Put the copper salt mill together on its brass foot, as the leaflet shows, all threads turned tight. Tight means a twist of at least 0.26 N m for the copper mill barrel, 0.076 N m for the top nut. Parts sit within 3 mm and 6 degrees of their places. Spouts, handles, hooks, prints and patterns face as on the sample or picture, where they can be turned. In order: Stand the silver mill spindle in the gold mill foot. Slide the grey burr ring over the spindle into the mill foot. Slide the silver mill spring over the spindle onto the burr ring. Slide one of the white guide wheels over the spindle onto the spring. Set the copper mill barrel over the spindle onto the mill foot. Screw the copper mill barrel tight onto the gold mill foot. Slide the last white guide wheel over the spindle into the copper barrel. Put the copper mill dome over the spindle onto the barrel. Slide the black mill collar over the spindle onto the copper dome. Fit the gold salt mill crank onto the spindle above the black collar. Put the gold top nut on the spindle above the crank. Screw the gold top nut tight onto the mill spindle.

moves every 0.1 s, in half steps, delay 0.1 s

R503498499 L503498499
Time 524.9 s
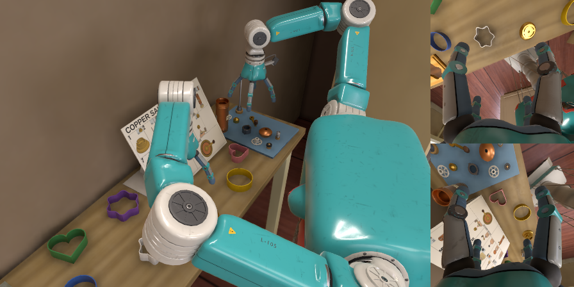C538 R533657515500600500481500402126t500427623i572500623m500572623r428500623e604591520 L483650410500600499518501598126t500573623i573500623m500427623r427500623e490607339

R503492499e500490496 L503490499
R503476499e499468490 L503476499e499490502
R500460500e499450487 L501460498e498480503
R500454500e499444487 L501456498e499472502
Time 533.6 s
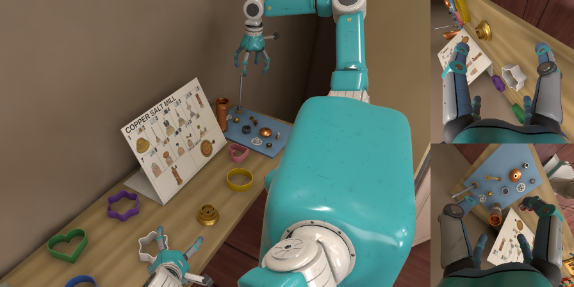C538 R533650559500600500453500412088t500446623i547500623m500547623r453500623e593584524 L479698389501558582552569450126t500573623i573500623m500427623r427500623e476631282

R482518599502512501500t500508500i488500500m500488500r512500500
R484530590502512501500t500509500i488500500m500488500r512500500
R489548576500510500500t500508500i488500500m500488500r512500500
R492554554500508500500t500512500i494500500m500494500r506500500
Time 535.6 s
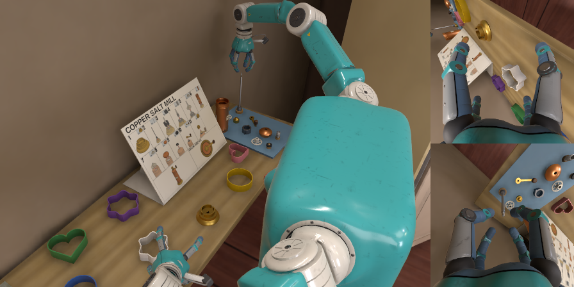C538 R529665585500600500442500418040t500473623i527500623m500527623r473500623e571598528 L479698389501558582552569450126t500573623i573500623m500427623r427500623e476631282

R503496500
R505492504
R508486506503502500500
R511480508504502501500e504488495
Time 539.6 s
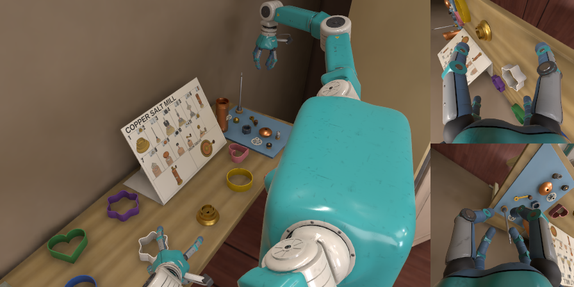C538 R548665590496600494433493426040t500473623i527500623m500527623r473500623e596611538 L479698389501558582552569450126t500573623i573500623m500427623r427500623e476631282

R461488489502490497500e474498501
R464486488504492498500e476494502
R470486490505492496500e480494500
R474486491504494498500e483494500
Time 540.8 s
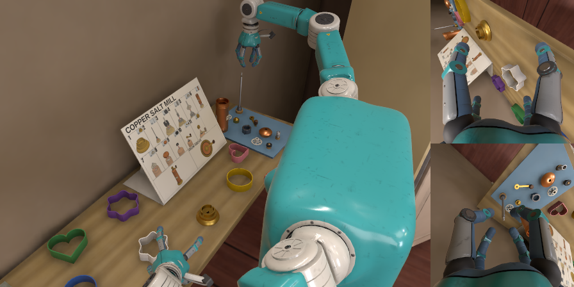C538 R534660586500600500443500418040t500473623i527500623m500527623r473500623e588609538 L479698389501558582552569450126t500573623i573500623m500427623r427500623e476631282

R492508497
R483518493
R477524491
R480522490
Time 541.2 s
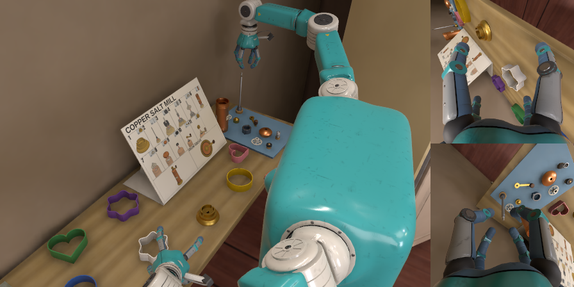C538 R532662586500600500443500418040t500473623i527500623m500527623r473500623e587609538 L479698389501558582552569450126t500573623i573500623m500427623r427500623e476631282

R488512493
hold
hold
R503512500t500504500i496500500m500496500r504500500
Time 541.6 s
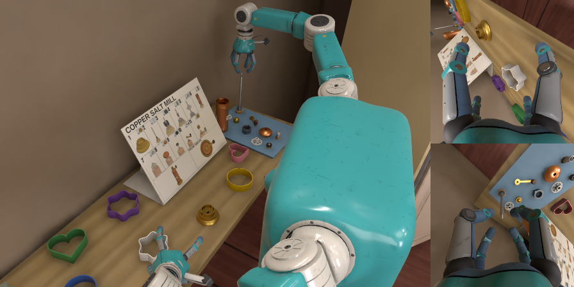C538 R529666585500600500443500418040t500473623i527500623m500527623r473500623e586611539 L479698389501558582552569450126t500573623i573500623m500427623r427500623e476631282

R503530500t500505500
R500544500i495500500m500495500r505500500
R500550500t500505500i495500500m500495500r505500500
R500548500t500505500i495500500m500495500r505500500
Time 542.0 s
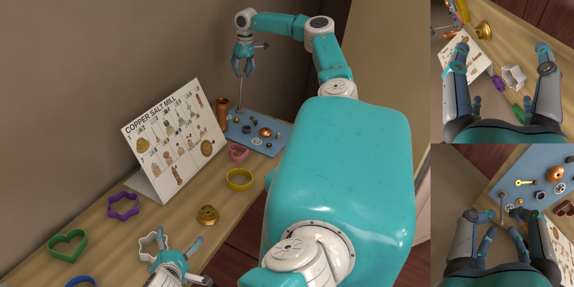C538 R529672585500600500443500418032t500478623i523500623m500523623r477500623e586612539 L479698389501558582552569450126t500573623i573500623m500427623r427500623e476631282

R502542501t500505500i495500500m500495500r505500500
R503532500t500505500i495500500m500495500r505500500
R501522498t500505500i495500500m500495500r505500500
R501510498t500505500i495500500m500495500r505500500
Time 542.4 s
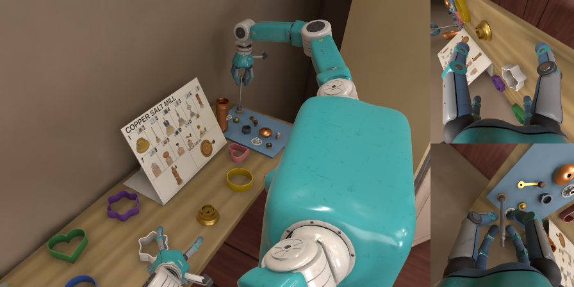C538 R529682585500600500443500418019t500485623i517500623m500517623r483500623e585616540 L479698389501558582552569450126t500573623i573500623m500427623r427500623e476631282

Rt500505500i495500500m500495500r505500500
Rt500505500i495500500m500495500r505500500
Rt500505500i495500500m500495500r505500500
Rt500505500i494500500m500494500r506500500
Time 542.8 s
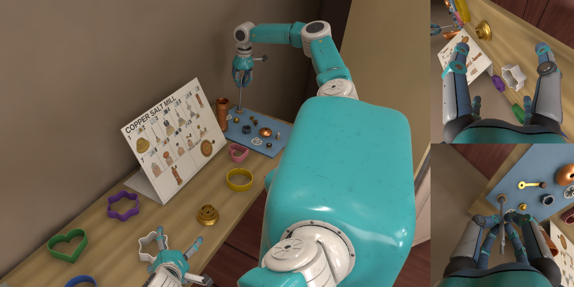C538 R529683585500600500443500418007t500491623i512500623m500511623r488500624e585616540 L479698389501558582552569450126t500573623i573500623m500427623r427500623e476631282

Rt500500499i494500500m500498500r504500500
Rt500499499i494500499m500499499r501500499
Rt500505497i494500496m500492496r508500496
Rt500512494i485500490m500483490r517500490
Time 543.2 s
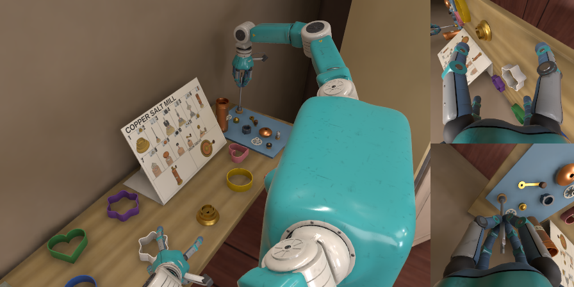C538 R529683585500600500443500418006t500491623i508500625m500511624r490500625e585616540 L479698389501558582552569450126t500573623i573500623m500427623r427500623e476631282

R500484500t500517491i478500484m500475484r525500484
R502468497t500517490i476500483m500474482r526500482
R505458484501496498500
R504456464501488498500i478500484m500474482r526500482
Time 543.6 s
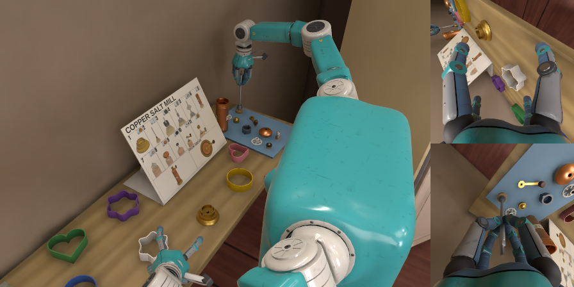C538 R529680584500600500443500418002t500494623i506500623m500509624r491500624e585615539 L479698389501558581552569450126t500573623i573500623m500427623r427500623e476631282

R504458431500474500500
R505464399500462500500r526500481
R502468380500450500500
R498472372500442500500
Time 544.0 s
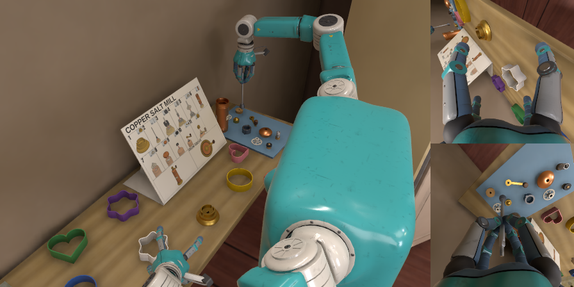C538 R530671567500600501462501407002t500494623i506500623m500509624r491500624e597608537 L479698389501558582552569450126t500573623i573500623m500427623r427500623e476631282

R494478369498436499500
R493482368497432500500
R489484370497428500500
R485486372500426500500i479501485r526501482
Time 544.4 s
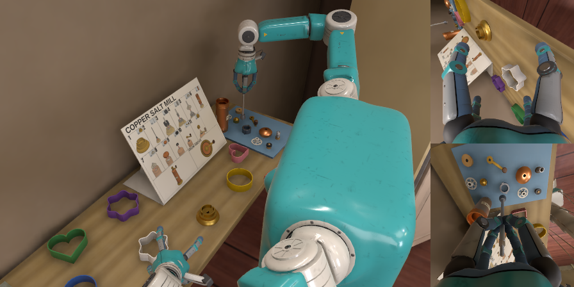C538 R529668543500600501504501400002t500494623i506500623m500509624r491500624e601606536 L479698389501558582552569450126t500573623i573500623m500427623r427500623e476631282

R481488377500426500500e466496505
R480488381498426499500e451496506
R478490382498426499500t500516489i479501485r526501481e435500507
R475494382498426499500i479501485r526501481
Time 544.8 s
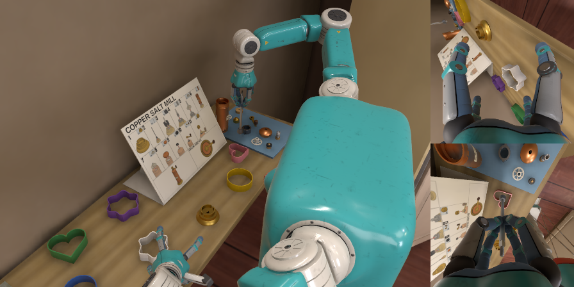C538 R524665512500600501562500422002t500494623i506500623m500509624r491500624e590605537 L479698389501558582552569450126t500573623i573500623m500427623r427500623e476631282

R471494384500426500500i479501485r526501481
R469494383500428500500i479501485r526501481
R467496379500428500500i479502485r526502481
R464500380498428499500i479502486r526502482e372508468
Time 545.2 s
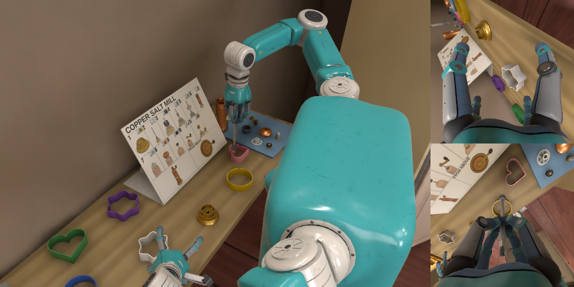C538 R518664490500600501592500460002t500494622i506500623m500509624r491500624e573607537 L479698389501558581552569450126t500573623i573500623m500427623r427500623e476631282

R458504378497430500500i480502486r526502482e370506451
R456506378499434502500i480502486r526502481
R453512378500438500500i480502486r526502481
R450518382500444500500i480502486r526502481
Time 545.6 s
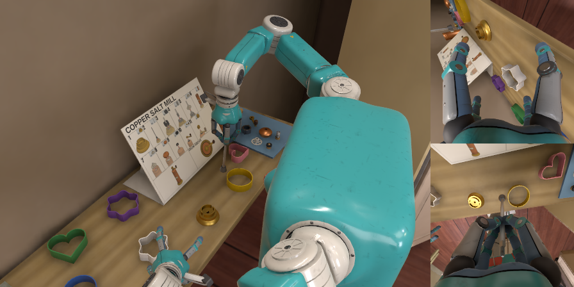C538 R508666460500600501598500517002t500494622i506500623m500509624r491500624e538610522 L479698389501558582552569450126t500573623i573500623m500427623r427500623e476631282

R453530398499456502500i480502486m500474481r526502481
R464540421499466502500i480502486r526502481
R480538456499480502500i480502486r526502481
R492530484500492500500i480503486r526502481
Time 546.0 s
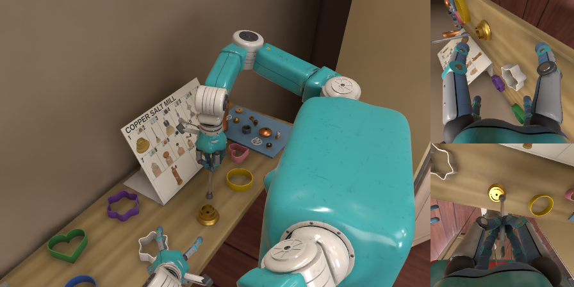C538 R499674440500600501588500547002t500494622i506500623m500509623r491500624e522616508 L479698389501558582552569450126t500573623i573500623m500427623r427500623e476631282

R500520497i480503486r526502481
R501512498i480503486r526503481
R501504498499500502500i480503486r526503481
R502500501i480503487r526503481
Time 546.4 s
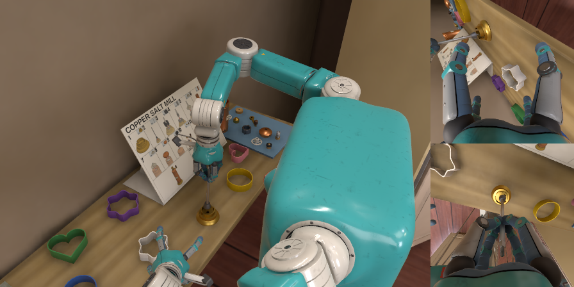C538 R498678439500600501587499548002t500494622i506500623m500509623r491500624e522618507 L479698389501558582552569450126t500573623i573500623m500427623r427500623e476631282

Ri480503487m500473481r526503481
Ri480503487r526503481
Rt500517489i480503487r526503481
Ri480503487r526503481
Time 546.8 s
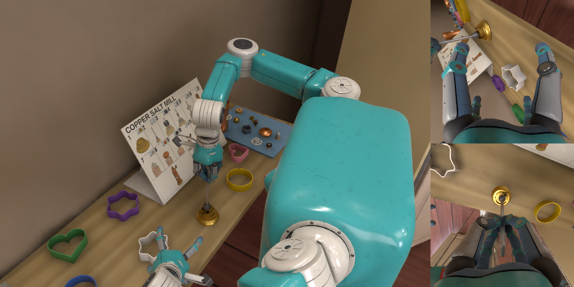C538 R498678440500600500587500548002t500494622i506500623m500509624r491500624e522618508 L479698389501558582552569450126t500573623i573500623m500427623r427500623e476631282

Ri480503487r526503481
Ri480504487r526503481
Ri481504487r526503481
Ri481504487r526504481
R501498498i481504487r526504481
R501498496500500497500i481504487r526504481
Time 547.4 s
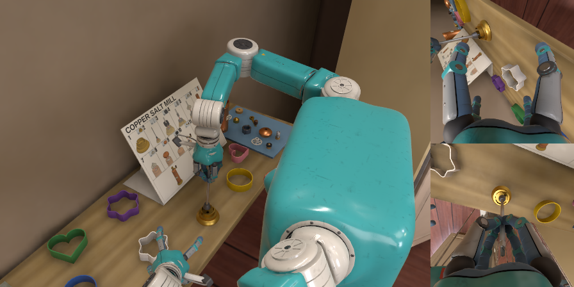C538 R498678440500600500587500548002t500494623i506500623m500509624r491500624e522618508 L479698389501558582552569450126t500573623i573500623m500427623r427500623e476631282

R502498494498500493500i481504487r526504481
R499498494498500493500i481504487r526504481
R496498499499500494500i481504487r526504481
Ri481504487r526504481
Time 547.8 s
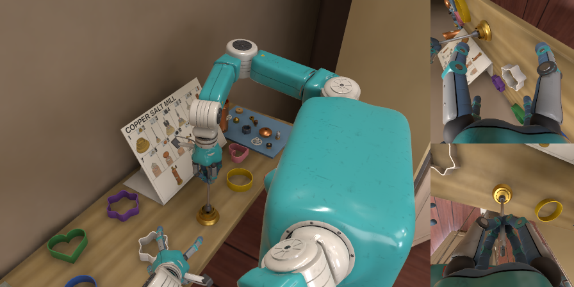C538 R498679439504600499587497549002t500494623i506500623m500509624r491500624e521619507 L479698389501558582552569450126t500573623i573500623m500427623r427500623e476631282

Ri481504488r526504481
Ri481504488r526504481
R503498500i481504488r526504481
Ri481504487r526504481
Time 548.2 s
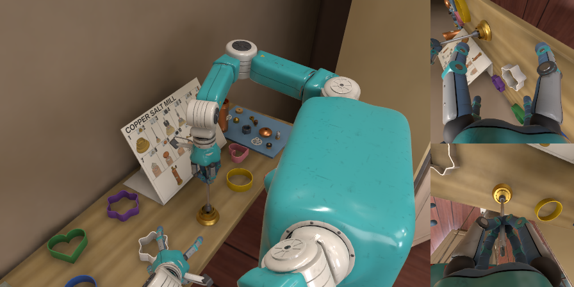C538 R498679439505600499587496548002t500494623i506500623m500509624r491500624e521619507 L479698389501558582552569450126t500573623i573500623m500427623r427500623e476631282

Ri481504487r526504481
Ri481504488r526504481
Ri481505488r526504481
Ri481505488r526504481
Ri481505488r526504481
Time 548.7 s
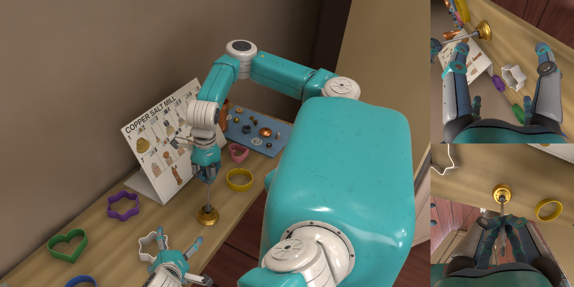C538 R498679439505600499587496548002t500494623i506500623m500509624r491500624e521619507 L479698389501558582552569450126t500573623i573500623m500427623r427500623e476631282

Ri481505488m500473480r526504481
Ri481505488r526504481
Ri482505488r526504481
R500502500i482505488r526504481
R499506502i482505488r526504481
R500506500i482505488r526505481
R501504498i482505488r526505481
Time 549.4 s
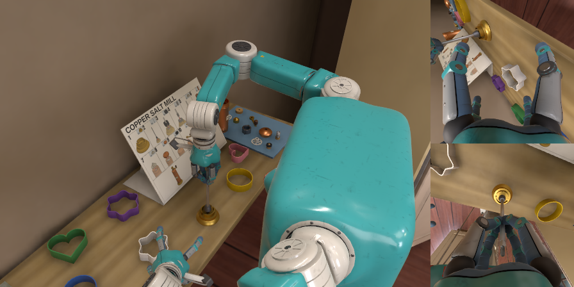C538 R497680439505600499587496548002t500494623i506500623m500509623r491500624e521620507 L479698389501558582552569450126t500573623i573500623m500427623r427500623e476631282

R503506500i482505488r526505481
R503508500i482505488r526505481
R500506500i482505488r526505481
R501502498i482505488r526505481
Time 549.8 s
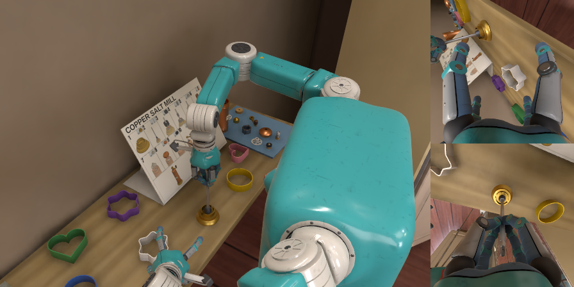C538 R498682439505600499587496548002t500494623i506500623m500509623r491500624e521622507 L479698389501558582552569450126t500573623i573500623m500427623r427500623e476631282

Ri482505488r526505481
Rt500516489i482505488r526505481
Ri482505488r526505481
Ri482505488r526505481
Rt500513492i486502492m500478486r521502487
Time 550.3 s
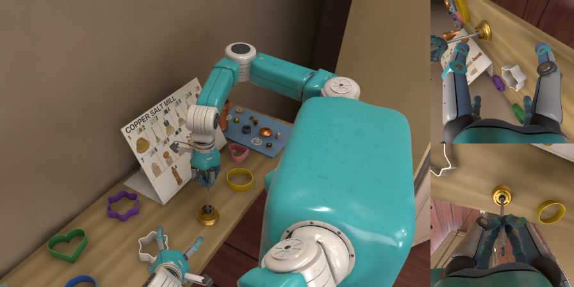C538 R498683439505600499587496548002t500494623i506500623m500509623r491500624e521622507 L479698389501558582552569450126t500573623i573500623m500427623r427500623e476631282

Rt500504497i495502497m500492496r508502496
Rt500499500i501500500m500501500r499500500
Rt500498500i502500500m500502500r498500500
Rt500497500i503500500m500503500r497500500
Rt500496499i504500499m500504499r497500499
Rt500488500i512500500m500511499r490500499
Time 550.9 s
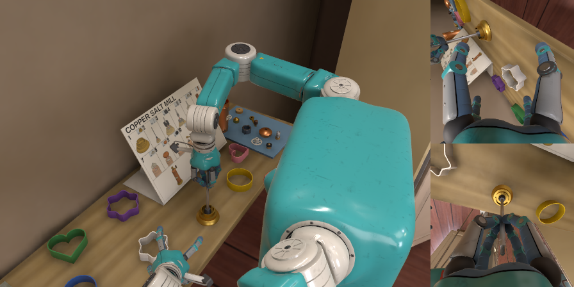C538 R498683439505600499587496548009t500490623i510500623m500513624r488500624e521622507 L479698389501558582552569450126t500573623i573500623m500427623r427500623e476631282

Rt500481500i519500500m500517499r483500499
Rm500514500
Rt500491500
hold
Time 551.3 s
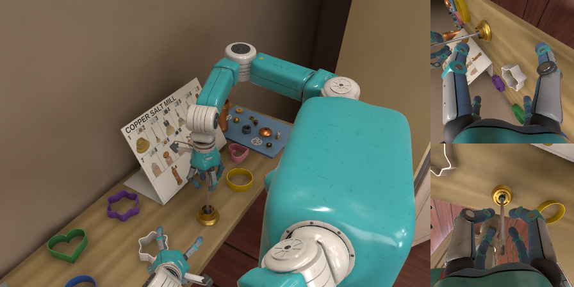C538 R498683439505600499587496548042t500472623i527500623m500528623r472500623e521622507 L479698389501558582552569450126t500573623i573500623m500427623r427500623e476631282

hold
R502494501
R502476501
R501452498
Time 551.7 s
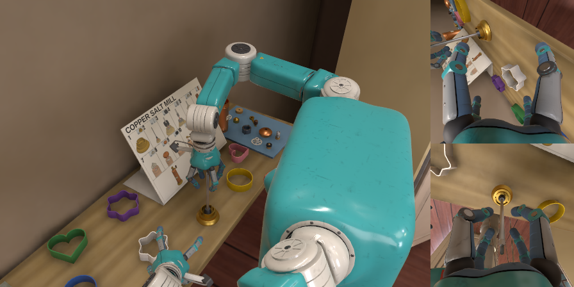C538 R498681439505600499587496548044t500471623i529500623m500529623r471500623e521621507 L479698389501558582552569450126t500573623i573500623m500427623r427500623e476631282

R501430498
R503418502e509450502
R508432516498500499500e518458513
R514456535497502498500
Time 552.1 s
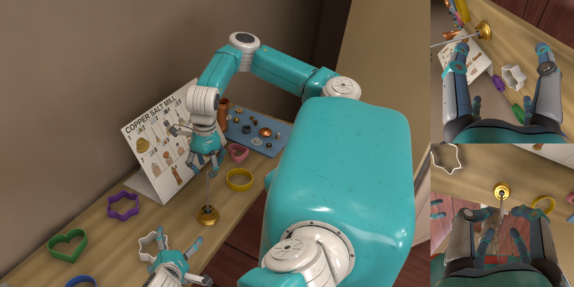C538 R498666441505600499587496548044t500471623i529500623m500529623r471500623e523611508 L479698389501558582552569450126t500573623i573500623m500427623r427500623e476631282

R526480569494504498500
R539492598491508498500
R546502616490510497500
R547508619488510496500
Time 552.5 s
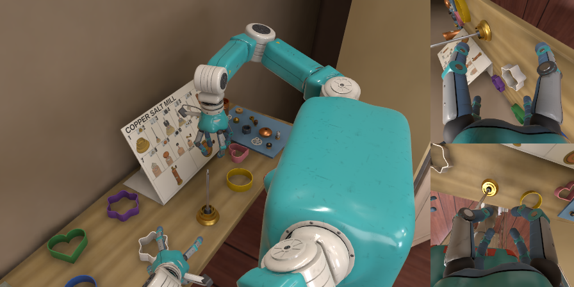C538 R505664460506599492590498544044t500471623i529500623m500529623r471500623e541612525 L479698389501558582552569450126t500573623i573500623m500427623r427500623e476631282

R547514619486512495500
R547518619485514494500
R546522620484514495500e633500538
R547524619484514495500e629488523
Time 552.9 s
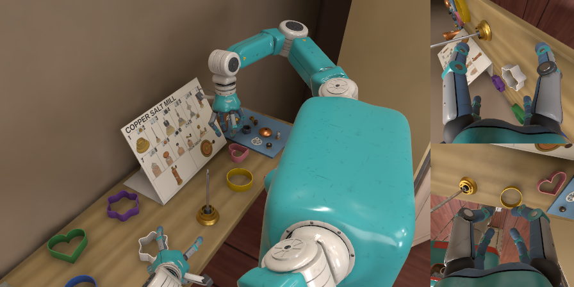C538 R515668486508598480594499535044t500471623i529500623m500529623r471500623e570614538 L479698389501558582552569450126t500573623i573500623m500427623r427500623e476631282

R545526618482516497500
R544530616484516498500
R544534616484514498500
R545536615484514498500
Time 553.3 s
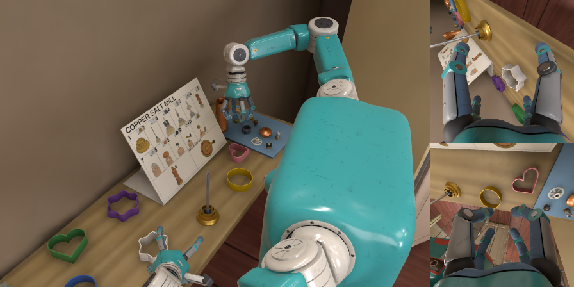C538 R525675511507594466597501524044t500471623i529500623m500529623r471500623e592612539 L479698389501558582552569450126t500573623i573500623m500427623r427500623e476631282

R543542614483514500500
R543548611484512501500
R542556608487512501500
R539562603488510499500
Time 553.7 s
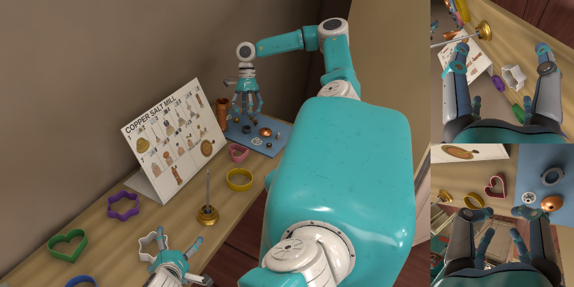C538 R534686535503589455599503513044t500471623i529500623m500529623r471500623e598614538 L479698389501558582552569450126t500573623i573500623m500427623r427500623e476631282

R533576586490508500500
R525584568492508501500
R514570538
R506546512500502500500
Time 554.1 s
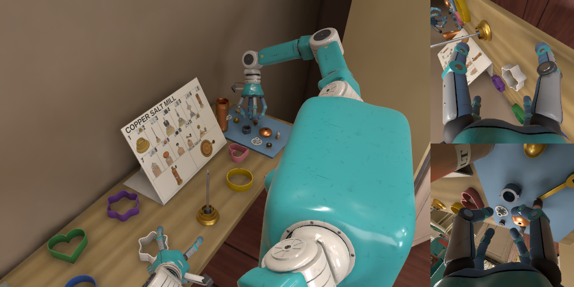C538 R540702550501586448600504508044t500471623i529500623m500529623r471500623e593624540 L479698389501558581552569450126t500573623i573500623m500427623r427500623e476631282

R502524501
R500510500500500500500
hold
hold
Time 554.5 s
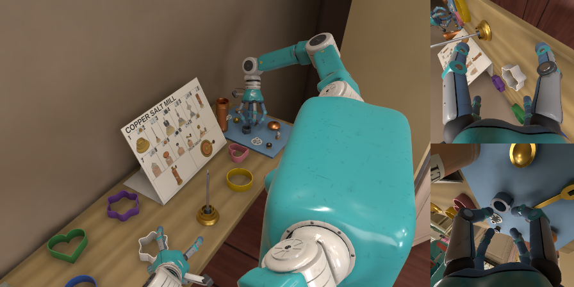C538 R540706550501586448600504508044t500471623i529500623m500529623r471500623e592627540 L479698389501558582552569450126t500573623i573500623m500427623r427500623e476631282

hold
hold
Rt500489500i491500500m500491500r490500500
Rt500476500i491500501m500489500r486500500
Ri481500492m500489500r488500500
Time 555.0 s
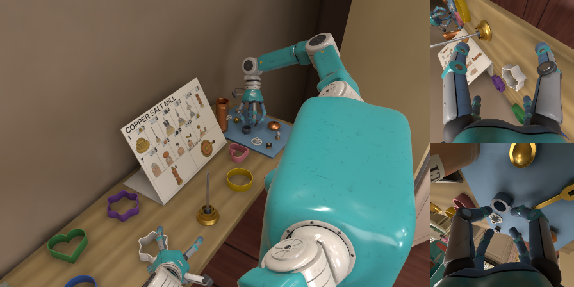C538 R540706550501586449600503508049t500460623i524500624m500523624r464500623e592626540 L479698389501558582552569450126t500573623i573500623m500427623r427500623e476631282

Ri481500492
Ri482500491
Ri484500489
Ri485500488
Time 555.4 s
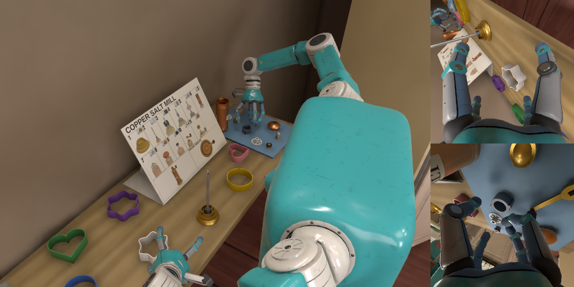C538 R540706550501586449600504508056t500448623i502500614m500517623r457500623e592626540 L479698389501558582552569450126t500573623i573500623m500427623r427500623e476631282

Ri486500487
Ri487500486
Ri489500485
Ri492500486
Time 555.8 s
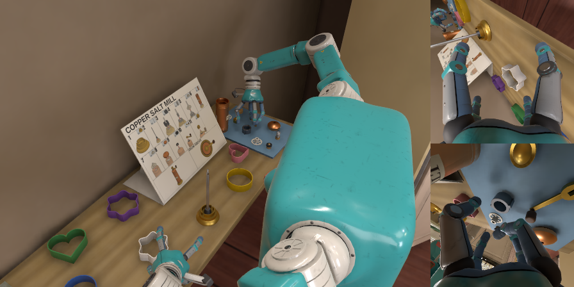C538 R540706550501586449600504508056t500447623i486500597m500517623r457500623e592626540 L479698389501558582552569450126t500573623i573500623m500427623r427500623e476631282

Ri495500489
R501500498i498500492
R501512498i499500494
R501526498i500500495
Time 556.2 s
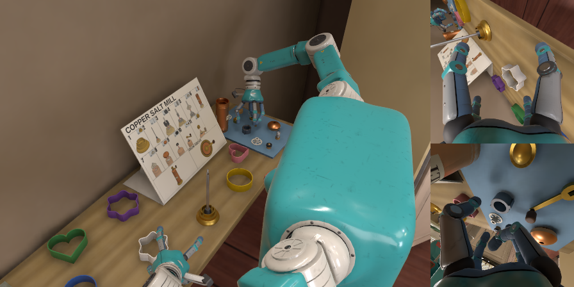C538 R540707550501586449600504508056t500447623i482500585m500517623r457500623e592627540 L479698389501558582552569450126t500573623i573500623m500427623r427500623e476631282

R501530498i501500495
R501524498i501500495e490506500
R500512500e493504500
Re494502501
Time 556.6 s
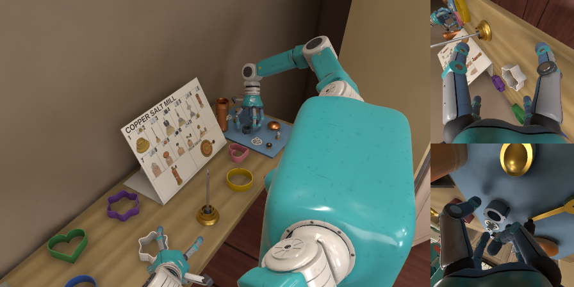C538 R540713549501586448600504508056t500447623i483500579m500517623r457500623e590629540 L479698389501558582552569450126t500573623i573500623m500427623r427500623e476631282

hold
hold
Rt500513500m500493500
hold
